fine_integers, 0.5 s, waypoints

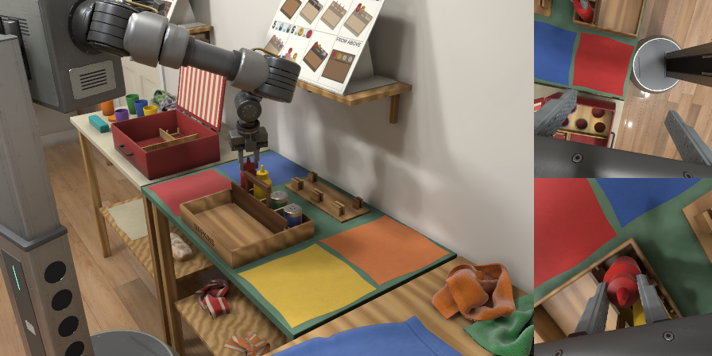R 483 -254 141, 11 14 -98, 80 -60 0, 35. L 372 16 474, -6 -17 -98, -95 30 0, 110. Base. Camera -640 -1296 842, 68 59 -44, 64 -77 -3
48292,-25389,14137,-27321,-13578,-2537,3452,37219,1592,47421,17693,-24156,1528,11000,0,0,0

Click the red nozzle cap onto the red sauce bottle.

48152,-25374,14019,-27491,-13501,-2314,4951,37113,1617,47470,17702,-24176,1554,11000,-4,-1,-2
